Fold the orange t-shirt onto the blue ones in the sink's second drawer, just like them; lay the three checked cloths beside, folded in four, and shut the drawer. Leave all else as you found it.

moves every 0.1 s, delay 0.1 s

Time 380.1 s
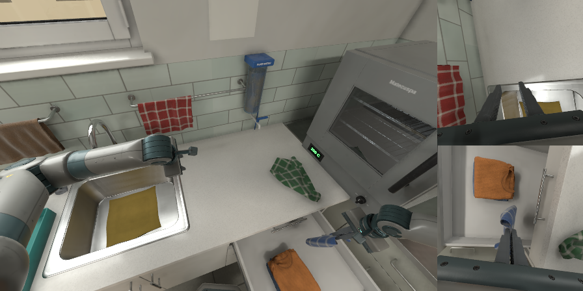C545 R618694307494598516471482594003e662574243 L458643361502585552526550417043e374598310 E503545

R513553505505500501500
R508552504505500501500
R504546503
R501536502503500500500
R500522501502500500500
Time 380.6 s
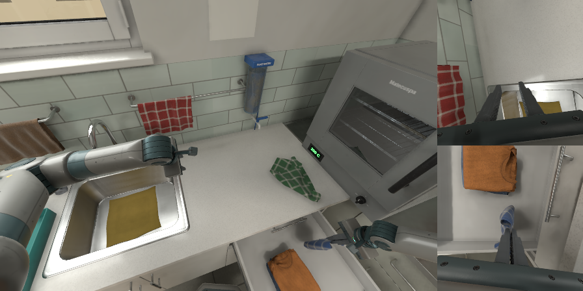C545 R623715309492597523471475593003e659585248 L458643361502585552526550417043e374598310 E503545

hold
hold
hold
hold
hold
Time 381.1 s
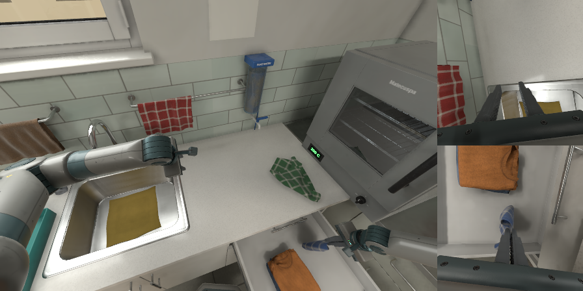C545 R624721310492597525471474592003e658589249 L458643361502585552526550417043e374598310 E503545

hold
R498499500
hold
hold
hold
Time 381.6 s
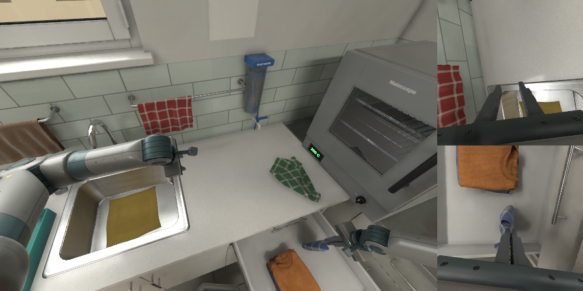C545 R623721310492597525471474592003e658589249 L458643361502585552526550417043e374598310 E503545

hold
R498498499
hold
R498502499501500500500
R498508498
R498517496
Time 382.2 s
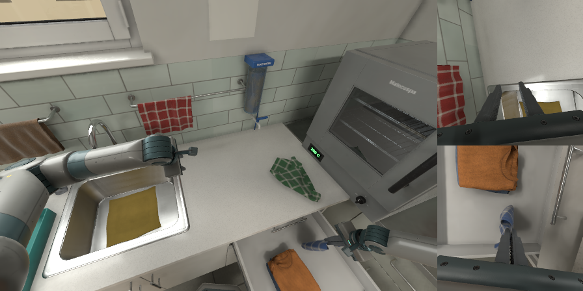C545 R623721310492597525471474592003e658589249 L458643361502585552526550417043e374598310 E503545

R499524494502499500500
R501529491
R501530488503500500500
R502529485504500500500
R503527481505500501500
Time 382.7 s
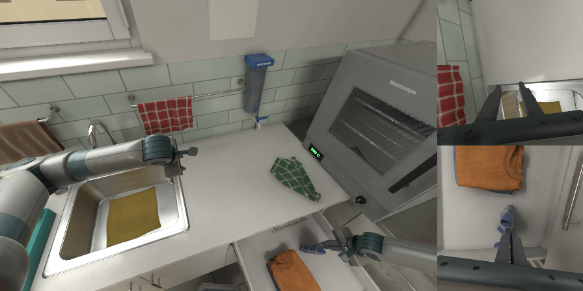C545 R623729308491596526471472592003e655595250 L458643361502585552526550417043e374598310 E503545

R504526478505500501500
R504526477505500501500
R505525476505500501500
R505525475505500501500
R506524474505500501500
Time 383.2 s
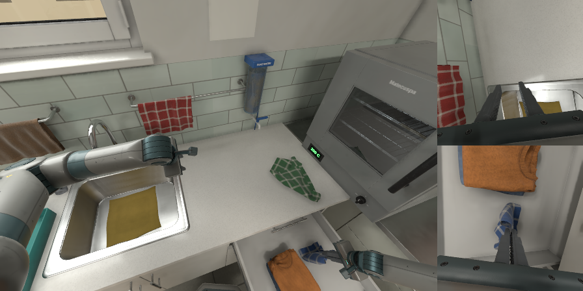C545 R625742300490594532471466590003e653604243 L458643361502585552526550417043e374598310 E503545

R506523474504500501500
R506523474505500501500
R507522474505500501500
R508521472505500501500
R508520471505500501500
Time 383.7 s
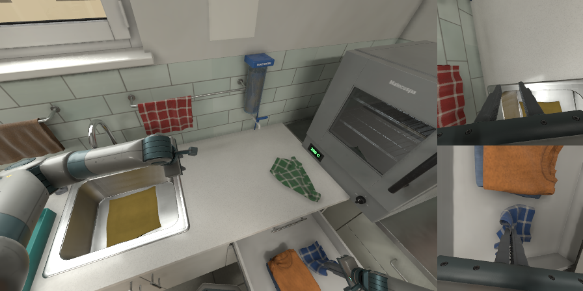C545 R627751292488592537472461588003e649613231 L458643361502585552526550417043e374598310 E503545

R508519470504500501500
R509518469503501501500
R508515472503501500500
R507511476
R505506483
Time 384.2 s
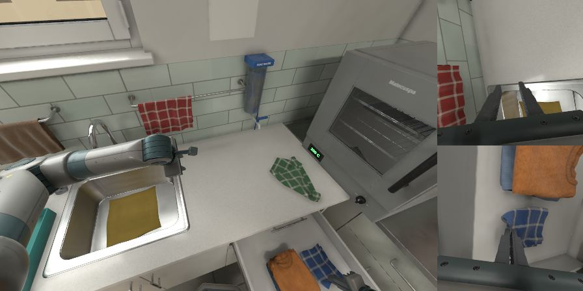C545 R631759280486589542473455585003e643621218 L458643361502585552526550417043e374598310 E503545

R502503490501500500500
hold
hold
hold
R500499498498500499510
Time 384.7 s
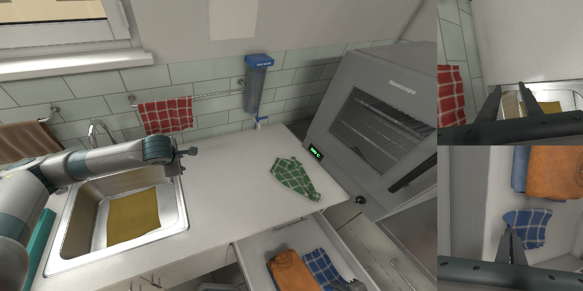C545 R632761275486589544473454585003e640623213 L458643361502585552526550417043e374598310 E503545

R501500497496500499516
R502500494492500498500
R502499491489500497514
R503495488486500496500
R505489486484500495505
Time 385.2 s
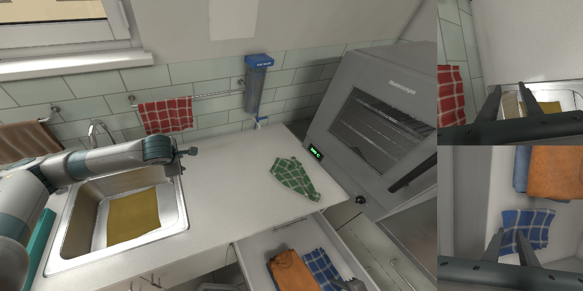C545 R633762274488592538472460588033e643620219 L458643361502585552526550417043e374598310 E503545

R506480486486500495500
R506472487489500496500
R503465492492500498500
R498460499494500499504
R495456508
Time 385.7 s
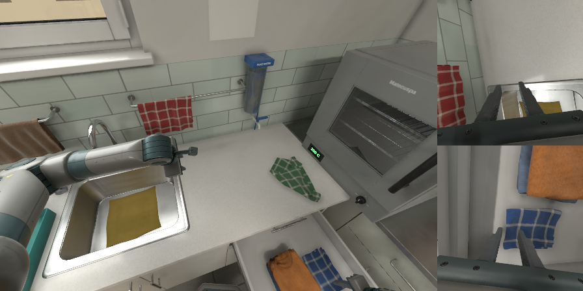C545 R634755270493597522470477593038e652608233 L458643361502585552526550417043e374598310 E503545

R493453514497500499500
R491451518
R490451519498500500500
R491457516498500500500
R493466513498500500500
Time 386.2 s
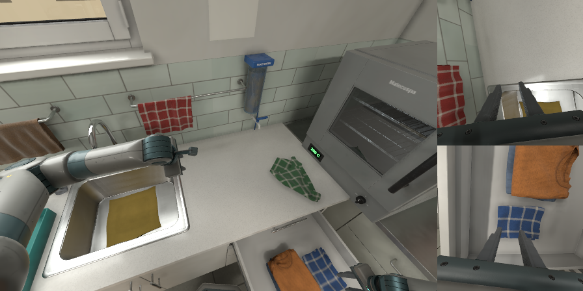C545 R632737276495598518470481594042e658592238 L458643361502585552526550417043e374598310 E503545

R495478508
hold
hold
hold
hold
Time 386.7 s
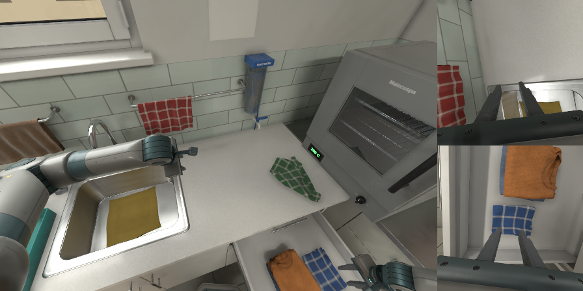C545 R631728279495599516470483594042e660586239 L458643361502585552526550417043e374598310 E503545

R495490503
R491480508499500499500
R485464515498500499500
R481453520497500499500
R477445523497500499500
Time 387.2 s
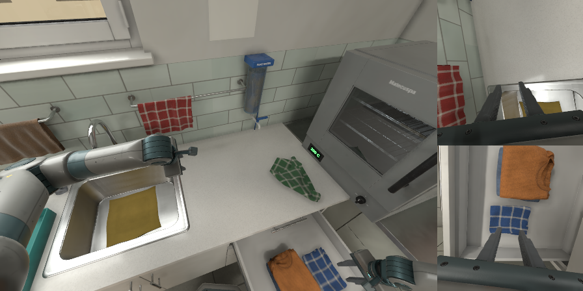C545 R628723282495599516470484594042e661583240 L457643361502585552526550417043e374598310 E503545

R475442524497500499500
R472442524497500499500
R470443524496500499500
R467446525496500500500
R464448526496500500500
